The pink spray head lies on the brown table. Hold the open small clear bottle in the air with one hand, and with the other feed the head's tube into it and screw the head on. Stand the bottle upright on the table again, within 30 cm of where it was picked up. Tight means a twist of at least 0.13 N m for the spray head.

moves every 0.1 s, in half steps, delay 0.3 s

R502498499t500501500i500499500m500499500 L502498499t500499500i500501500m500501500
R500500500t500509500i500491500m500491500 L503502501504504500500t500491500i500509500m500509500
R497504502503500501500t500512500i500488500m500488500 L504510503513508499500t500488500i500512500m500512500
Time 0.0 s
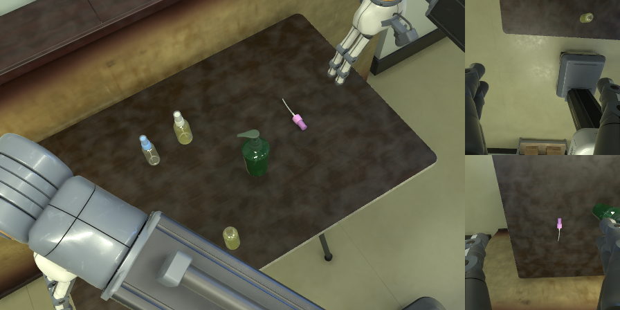C561 R552667394500600500414500450126t500425646i512574647m488574647e567610375 L455636289500600500587500550126t500575645i512426647m488426647e475585278

R492512502504500503500t500511499i500489499m500489499 L507524505522514499500t500489500i500511500m500511500
R487518505505500504500t500508499i500490499m500490499 L509538509529518498500t500492500i500511500m500511500
R482526508505500504500t500506500i500489500m500489500 L512550514533522498500t500493500i500511500m500511500
R477530513505500502500t500506500i500488500m500488500 L513558518536522498500t500494500i500511500m500511500
R475532512505498502500t500506500i500488500m500488500 L514562522536522498500t500494500i500511500m500511500
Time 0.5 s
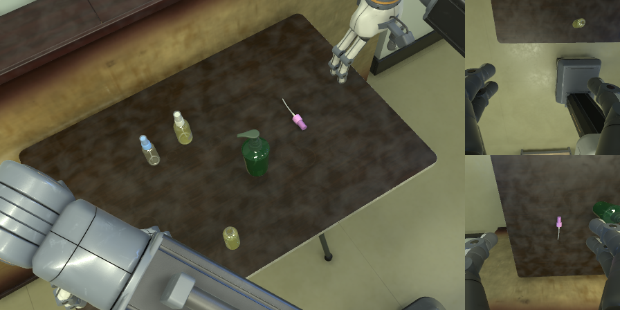C561 R551669395499600501414500450105t500438646i512560647m488560647e566611374 L456640291501599511590494543106t500562646i512439647m488439647e475588275

R475534512505498504500t500507500i500488500m500488500 L514564522534520499500t500494500i500511500m500511500
R476534511505500504500t500508500i500488500m500488500 L514566522533520498500t500493500i500511500m500511500
R477532513506500503500t500509500i500488500m500488500 L513566520533522498500t500492500i500504500m500504500
R475532512506500503500t500509500i500495500m500495500 L512566521534522499500t500491500i500504500m500504500
R475534512505500504500t500509500i500496500m500496500 L512566521534522499500t500491500
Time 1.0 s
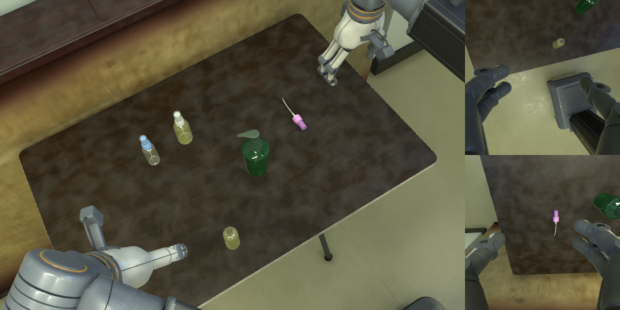C561 R544678398497600505414500449078t500448646i512543647m488543647e562618375 L459656297508592539596483521080t500553646i512456647m488456647e476605265

R476534514505500504500t500509500 L513566523535522497500t500500499i500503500m500503500
R476534514506500503500t500502500i500497500m500497500 L513566523535522497500t500492499i500510499m500510499
R475532512t500509499i500491499m500491499 L513566523534520499500t500498500i500502500m500502500
R476532511505498504500t500502500i500499500m500499500 L514566522534520499500t500489499i500506499m500506499
R476532511505498504500t500511498i500494499m500494499 L514566522533522498500t500499500i500496500m500496500
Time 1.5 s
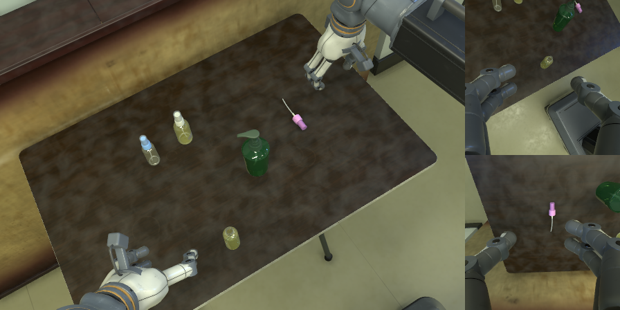C561 R536688402494599510414500449056t500461646i512534647m488534647e557628377 L462675304522573564597477492062t500543645i512463647m488463647e473631258

R476534511506500503500t500501500i500503500m500503500 L513566523533522498500t500501500i500496500m500496500
R475536512506500503500 L513568523533522498500
R477534513 L513568523534522499500
R479534512505500504500 L514568524534522499500
R479534512506500503500 L515566523533522498500
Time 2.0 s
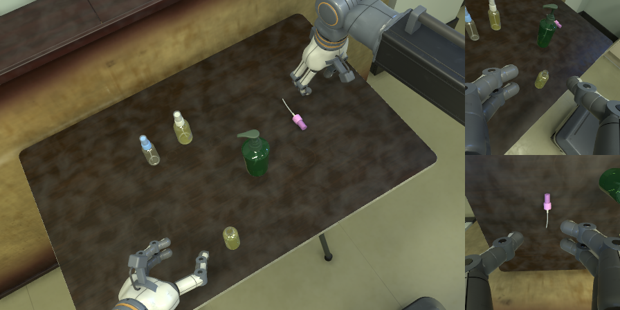C561 R530697405492599514414500449044t500468645i512530646m488530646e553635378 L465691310535553577594481470058t500538645i512463646m488463646e468651256

R480532509506498503500 L514562522533522498500
R483530507505498504500 L511556519533520498500
R488524507505500504500 L509544516529518498500
R493516504 L508530509524516498500
R498508501503500501500 L505516504516512500500
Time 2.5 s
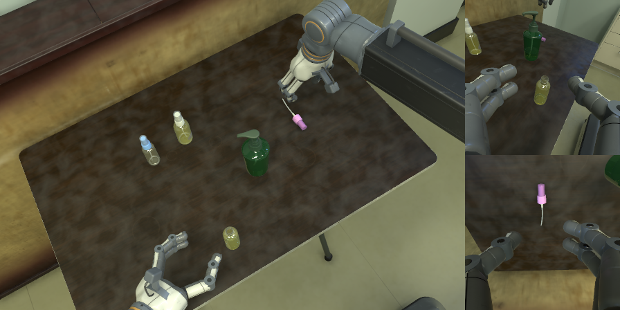C561 R524706409489598519415500448049t500466645i512532646m488532646e548644379 L469708316552528581585492448060t500539645i512462646m488462646e460679260

hold
hold
L504496500
R502496499
hold
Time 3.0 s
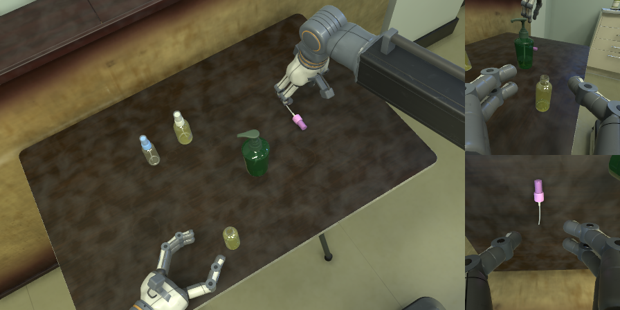C561 R523710409488597521415500448049t500466645i512532646m488532646e547648378 L470714318560516578579500439060t500539645i512462646m488462646e455693263

R503494498 L503494498
hold
R503494498
hold
hold
R502498499 L503498501
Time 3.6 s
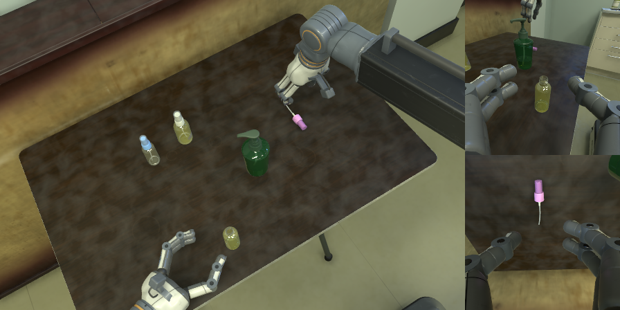C561 R523709409488597521415500448049t500466645i512532646m488532646e547647378 L470713318560516578579500439060t500539645i512462646m488462646e455693263

R502506499e500508500 L503504501e501508502
R502520499e500524500 L502520499e500524500
R502536499e500540500 L502536499e500542500
R502548499e500550500 L502548499e500552500
R502554499e500556500 L502554499e500556500
R502554499e500554500 L502554499e500556500
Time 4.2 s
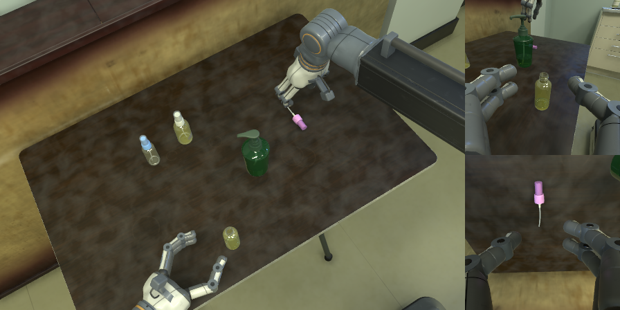C561 R523714409488597521415500448049t500466645i512532646m488532646e547652378 L470718318560516578579500439060t500539645i512462646m488462646e455698263

R502540499e500542500 L502542499e500544500
R502530499e500534500 L502530499e500534500
R502528499e500532500 L502526499e502532499
R502520499e500524500 L502518499e502524499
hold
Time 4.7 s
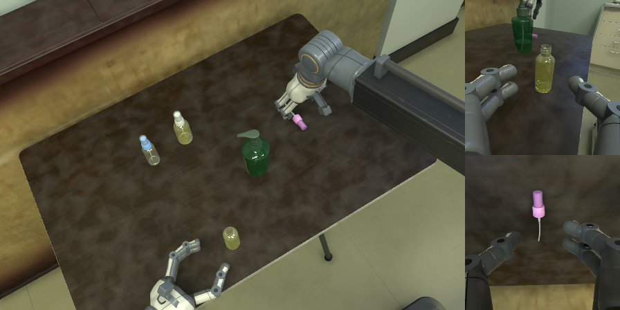C561 R523727409487597521415500448049t500466645i512532646m488532646e547664378 L470731318560516578579500439060t500539645i512462646m488462646e455710264

hold
hold
hold
hold
R503506498t500504500i500496500m500496500 L509500509t500495500i500505500m500505500
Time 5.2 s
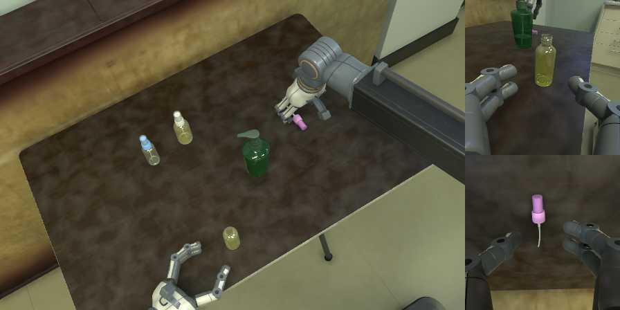C561 R523729409488597521415500448049t500466645i512532646m488532646e547667378 L470733318560516578579500439060t500539645i512462646m488462646e455713263

R506518499497500499500 L520502519
R509534500494500497500t500505500i500496500m500496500 L531506531t500495500i500505500m500505500
R509542500494500497500t500505500i500496500m500496500 L538508538t500495500i500505500m500505500
R506542499496500497500t500504500i500496500m500496500 L537508541t500495500i500505500m500505500
R504536500497500499500t500504500i500496500m500496500 L532506537t500495500i500505500m500505500
R503526498t500504500i500496500m500496500 L525502527t500495500i500505500m500505500
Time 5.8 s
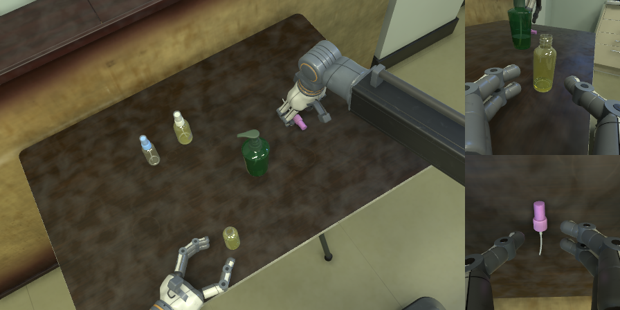C561 R524735409489598518415500448041t500471645i512528646m488528646e547670379 L475735323560516578579500439050t500534645i512467647m488467647e458714267

R502516499t500504500i500496500m500496500 L516500516t500495500i500505500m500505500
Rt500504500i500496500m500496500 L508500507t500495500i500505500m500505500
Rt500504500i500496500m500496500 Lt500495500i500505500m500505500
R502498499t500504500i500496500m500496500 Lt500495500i500505500m500505500
Rt500504500i500496500m500496500 L502496499t500498500i500505500m500505500
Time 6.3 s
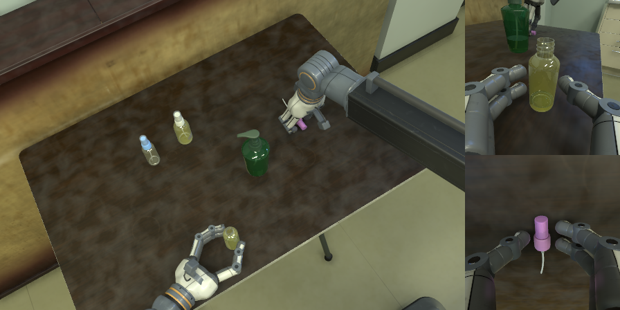C561 R524742409490598516415500448028t500477645i512523646m488522646e547678381 L481736331560516578579500439035t500526646i512474647m488474647e464715274

Rt500504500i500496500m500496500 Lt500497499i500502499m500502499
Rt500504500i500496500m500496500 Lt500492497i500505498m500505498
Rt500504500i500496500m500496500 L502498499502500499500t500486495i500508497m500508497
Rt500499500i500496500m500501500 Li500509497m500509497
Rt500501500i500501500m500499500 Lt500487496i500510497m500510497
